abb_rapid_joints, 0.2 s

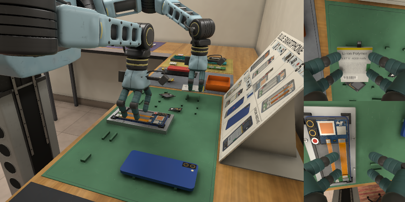R joints 95 20 -101 105 -89 88 -6, 399 -39 46, 0 -14 -99, 0 -99 14, 51, tips 19 -34 120, 19 33 120, -19 33 119, -19 -33 120. L joints 108 40 -122 86 -74 71 -46, 536 234 44, 0 0 -100, 9 -100 0, 44, tips 19 30 115, 19 -30 115, -19 -29 115, -19 31 115. Torso joints 655. Base. Camera 619 -554 349, -28 86 -42, 95 32 2
T_ROB_R: MoveAbsJ [94.7,20.5,-100.9,105.1,-89.1,87.6,-6.1], vmax, fine, tool0;
T_ROB_R: g_MoveTo 50.6;
T_ROB_R: Set_thumb [18.6,-34.2,119.6];
T_ROB_R: Set_index [18.6,32.6,119.7];
T_ROB_R: Set_middle [-18.6,32.5,119.4];
T_ROB_R: Set_ring [-18.6,-32.8,119.7];
T_ROB_L: MoveAbsJ [108.0,40.1,-122.2,85.7,-74.4,71.0,-45.5], vmax, fine, tool0;
T_ROB_L: g_MoveTo 43.9;
T_ROB_L: Set_thumb [18.6,30.4,114.5];
T_ROB_L: Set_index [18.6,-29.6,114.6];
T_ROB_L: Set_middle [-18.6,-29.4,114.8];
T_ROB_L: Set_ring [-18.6,30.6,115.5];
Set_torso [655.3];
Set_base [0.0,0.0,0.0];

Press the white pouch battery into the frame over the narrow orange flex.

T_ROB_R: MoveAbsJ [96.1,27.6,-99.9,104.8,-88.1,87.9,-13.7], vmax, fine, tool0;
T_ROB_R: g_MoveTo 109.1;
T_ROB_R: Set_thumb [18.6,-66.2,130.6];
T_ROB_R: Set_index [18.6,61.8,130.8];
T_ROB_R: Set_middle [-18.6,61.5,130.6];
T_ROB_R: Set_ring [-18.6,-61.7,130.9];
T_ROB_L: MoveAbsJ [111.2,38.0,-122.7,93.0,-73.7,70.4,-38.1], vmax, fine, tool0;
T_ROB_L: g_MoveTo 28.9;
T_ROB_L: Set_thumb [18.6,27.2,113.9];
T_ROB_L: Set_index [18.6,-24.9,113.0];
T_ROB_L: Set_middle [-18.6,-25.7,113.2];
T_ROB_L: Set_ring [-18.6,28.3,115.2];
